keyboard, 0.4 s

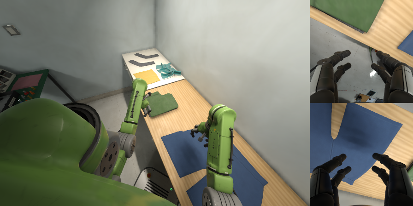R 271 613 221, -1 100 -1, -70 0 72, 63, tips 18 -44 147, 18 35 147, -18 35 147, -18 -35 147. L -89 639 431, -1 100 0, 74 1 -67, 61, tips 18 43 147, 18 -34 147, -18 -34 147, -18 34 147. Base. Camera 1604, 0 78 62, 100 0 0

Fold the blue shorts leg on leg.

R> d57 f11 w28 e10 x18 thumb 0 5 -1 index 0 -3 -1 middle 0 -3 -1 ring 0 3 -1 L> d43 f20 s14 e8 x20 thumb 0 -6 -1 index 0 6 -1 middle 0 6 -1 ring 0 -6 -1
